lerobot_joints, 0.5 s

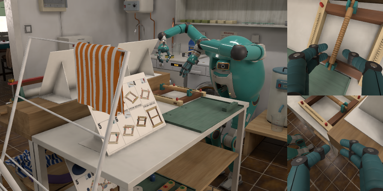R joints 92 134 -81 121 149 -55 20, 364 -379 193, 33 57 -75, 87 -50 0, 20, tips 0 -19 145, 12 18 146, -12 18 146. L joints 110 45 -68 117 -111 84 -57, 485 -28 158, 45 -21 -87, -82 -47 -31, 30, tips 0 24 145, 12 -23 147, -12 -23 147. Torso joints 419. Base. Camera 1800 1362 577, -55 -78 -29, -82 58 0
{"right_j1.pos": 92.1, "right_j2.pos": 134.4, "right_j3.pos": -80.9, "right_j4.pos": 121.4, "right_j5.pos": 149.3, "right_j6.pos": -55.5, "right_j7.pos": 20.0, "right_grip.pos": 16, "right_thumb_x.pos": 0.0, "right_thumb_y.pos": -19.3, "right_thumb_z.pos": 145.3, "right_index_x.pos": 11.5, "right_index_y.pos": 18.2, "right_index_z.pos": 146.5, "right_middle_x.pos": -11.5, "right_middle_y.pos": 17.9, "right_middle_z.pos": 146.3, "left_j1.pos": 110.4, "left_j2.pos": 44.5, "left_j3.pos": -68.3, "left_j4.pos": 116.6, "left_j5.pos": -110.6, "left_j6.pos": 84.1, "left_j7.pos": -56.7, "left_grip.pos": 24, "left_thumb_x.pos": 0.0, "left_thumb_y.pos": 24.1, "left_thumb_z.pos": 145.0, "left_index_x.pos": 11.5, "left_index_y.pos": -23.4, "left_index_z.pos": 146.6, "left_middle_x.pos": -11.5, "left_middle_y.pos": -23.3, "left_middle_z.pos": 146.6, "t1.pos": 419.4, "forward.pos": 0.0, "left.pos": 0.0, "turn_left.pos": 0.0}

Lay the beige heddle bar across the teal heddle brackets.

{"right_j1.pos": 92.1, "right_j2.pos": 134.4, "right_j3.pos": -80.9, "right_j4.pos": 121.4, "right_j5.pos": 149.2, "right_j6.pos": -55.5, "right_j7.pos": 20.1, "right_grip.pos": 16, "right_thumb_x.pos": 0.0, "right_thumb_y.pos": -19.3, "right_thumb_z.pos": 145.3, "right_index_x.pos": 11.5, "right_index_y.pos": 18.3, "right_index_z.pos": 146.4, "right_middle_x.pos": -11.5, "right_middle_y.pos": 17.8, "right_middle_z.pos": 146.3, "left_j1.pos": 104.5, "left_j2.pos": 52.9, "left_j3.pos": -58.1, "left_j4.pos": 121.7, "left_j5.pos": -110.5, "left_j6.pos": 77.0, "left_j7.pos": -39.4, "left_grip.pos": 24, "left_thumb_x.pos": 0.0, "left_thumb_y.pos": 24.2, "left_thumb_z.pos": 144.9, "left_index_x.pos": 11.5, "left_index_y.pos": -23.3, "left_index_z.pos": 146.5, "left_middle_x.pos": -11.5, "left_middle_y.pos": -23.4, "left_middle_z.pos": 146.5, "t1.pos": 419.4, "forward.pos": 0.0, "left.pos": 0.1, "turn_left.pos": 0.0}
